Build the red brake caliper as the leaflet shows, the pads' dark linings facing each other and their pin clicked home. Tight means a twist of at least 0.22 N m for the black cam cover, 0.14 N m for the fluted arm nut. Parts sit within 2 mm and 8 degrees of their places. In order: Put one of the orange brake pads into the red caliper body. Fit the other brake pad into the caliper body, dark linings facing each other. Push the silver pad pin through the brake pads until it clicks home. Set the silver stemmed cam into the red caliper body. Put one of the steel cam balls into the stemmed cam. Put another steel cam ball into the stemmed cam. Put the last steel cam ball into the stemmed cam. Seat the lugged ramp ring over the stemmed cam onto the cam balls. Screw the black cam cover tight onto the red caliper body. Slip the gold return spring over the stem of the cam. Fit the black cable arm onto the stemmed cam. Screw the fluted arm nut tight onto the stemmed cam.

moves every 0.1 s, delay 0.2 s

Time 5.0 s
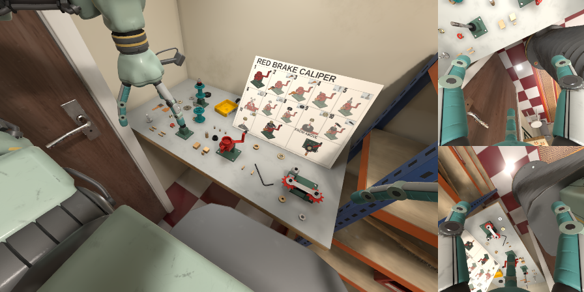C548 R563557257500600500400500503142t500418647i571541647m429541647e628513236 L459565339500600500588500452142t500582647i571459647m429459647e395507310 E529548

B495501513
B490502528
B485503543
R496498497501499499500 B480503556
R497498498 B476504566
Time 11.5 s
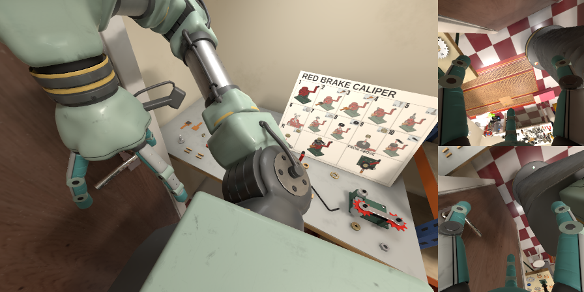C546 R467557288500600500509500400142t500418647i571541647m429541647e480513355 L397566175500600500538500593142t500582647i571459647m429459647e433507115 E432546

hold
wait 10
R503494515500504500500t500502500i498499500m502499500
R506492530500508500500t500511500i491495500m509495500
R515498546500515500500t500512500i490494500m510494500
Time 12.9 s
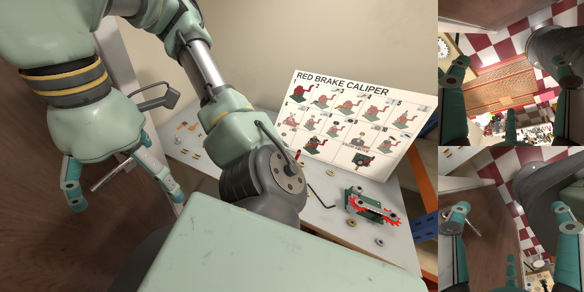C546 R466557288500600500509500400142t500418647i571541647m429541647e479513355 L397566175500600500537500593142t500582647i571459647m429459647e434507114 E432546

R525511554500520500500t500510499i491495499m509495499
R536523555500525500500t500507499i491495499m509495499
R540529553500528500500t500505500i490494500m510494500
R536530554500530500500t500505500i489494500m511494500
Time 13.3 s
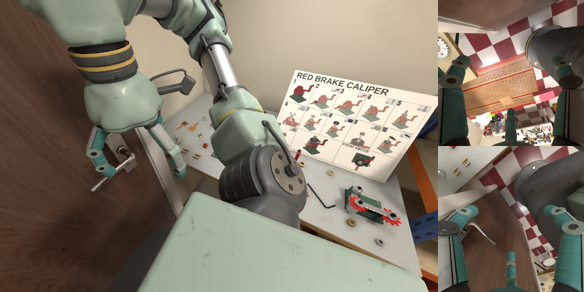C546 R471558301500600500494500400120t500432646i559534647m441534647e492517362 L397566175500600500537500593142t500582647i571459647m429459647e434507114 E432546

R527529558501530500500t500506500i489494500m511494500
R515526563501527500500t500508500i490494500m510494500
R504523567501524500500t500508500i490494498m510494498
R495520569501521500500t500509500i490494494m510494494
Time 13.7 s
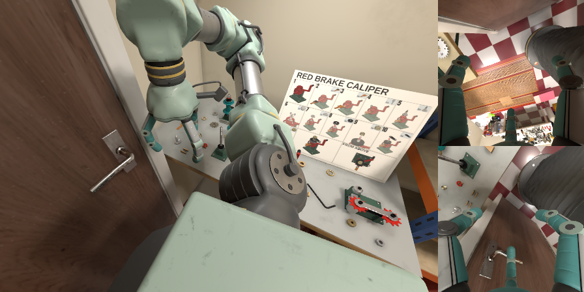C546 R481568321500600499459499409092t500440646i544526646m456526646e523535371 L397566175500600500537500593142t500582647i571459647m429459647e433507114 E432546

R489518570501519500500t500509500i490494491m510494491
R484516571501517500500t500509500i489494488m511494488
R481514571501515500500t500512495i495497494m505497494
R479513570501514500500t500512491i496498495m504498495
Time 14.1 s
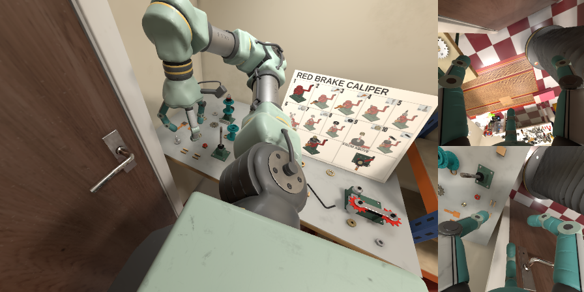C546 R479575342500600499440499420063t500452646i531518637m469518637e537544370 L397566175500600500537500593142t500582647i571459647m429459647e433507114 E432546

R478513570501513500500t500512488
R477513570502513500500t500509494i497498498m503498498
R477512570502512500500t500507500i491495496m509495496
R477512570502511501500t500498501i501500500m499500500
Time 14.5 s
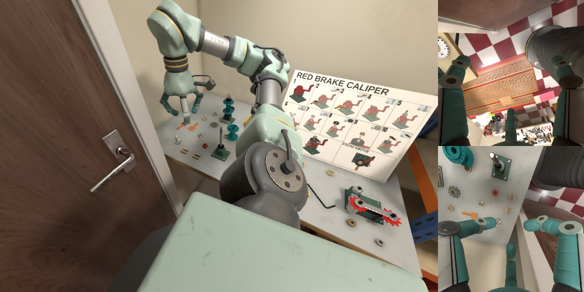C546 R472579364500600498429499430047t500467635i526515632m474515632e537546370 L397566175500600500537500593142t500582647i571459647m429459647e433507114 E432546

R477512570501511501500t500500497i502501501m498501501
R478513570501511501500t500499497i504502502m496503502e471494504
R479515569501511500500t500501498i502501501m498501501e468492503
R482517567502511500500t500501498
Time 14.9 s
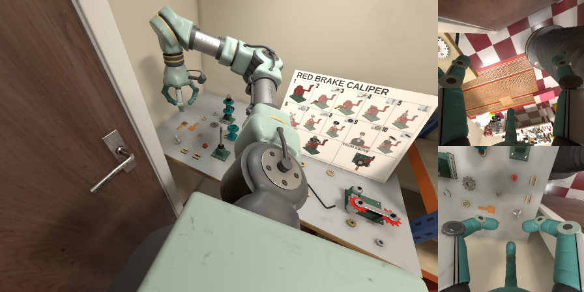C546 R467583383500600499422499438044t500468634i525515632m475515632e533546371 L397565175500600500537500593142t500582647i571459647m429459647e434507114 E432546

R485520562502510500500t500501499
R490524545502508501500
R494526526
R496520510
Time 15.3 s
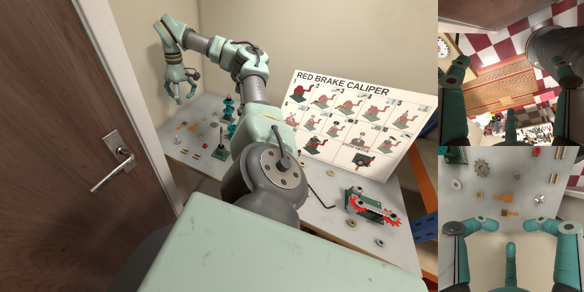C546 R462590406501600499414500449045t500469633i526515633m473515633e522544372 L397565174500600500537500593142t500582647i571459647m429459647e434507114 E432546

R498511503
hold
hold
hold
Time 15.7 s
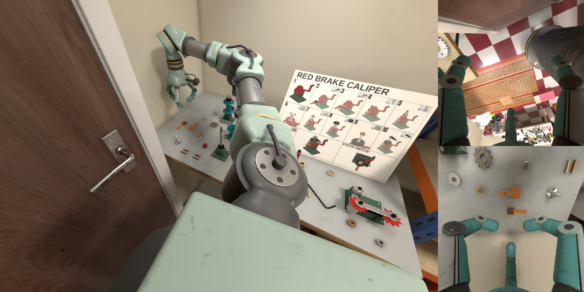C546 R461596409500600500413500450045t500469633i526515633m473515633e521546372 L397565174500600500537500593142t500582647i571459647m429459647e434507114 E432546

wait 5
R500498498
R500498497
hold
R500498498
hold
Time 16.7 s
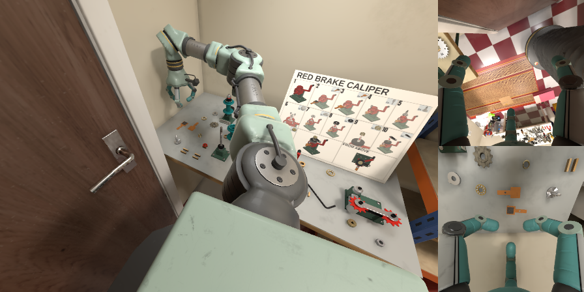C546 R460596409500600500413500450045t500469633i526515633m473515633e520546372 L397565174500600500537500593142t500582647i571459647m429459647e434507114 E432546

hold
R499510500500494500500
R498523500500488500500
R497535501500483500500
R497539501500481500500
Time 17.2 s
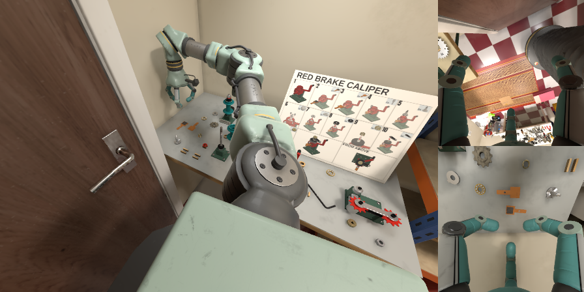C546 R460598409500600500416500446045t500469633i526515633m473515633e520547373 L397565175500600500537500593142t500582647i571459647m429459647e434507114 E432546

R497538501500481500500
R497534501500483500500
R498523500500488500500
hold
